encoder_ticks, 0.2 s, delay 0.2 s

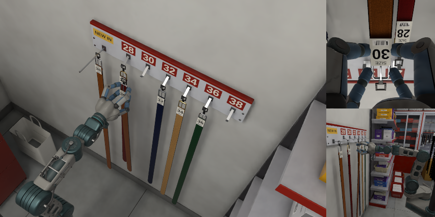R joints -61 31 -18 110 0 -2 -45, 577 396 1270, 87 50 0, -35 61 71, 49, tips 0 -32 156, 33 0 156, 0 36 157, -35 0 157. Torso joints 473. Base. Camera 201 -415 2443, 34 46 -82, 87 -49 9
1356,2399,1846,3296,2048,2026,1536,49,0,-32,156,33,0,156,0,36,157,-35,0,157,473,0,0,2048

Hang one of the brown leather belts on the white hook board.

1451,2380,1922,3224,1971,2021,1533,35,0,-13,148,2,1,140,0,2,140,-3,1,141,473,0,0,2048
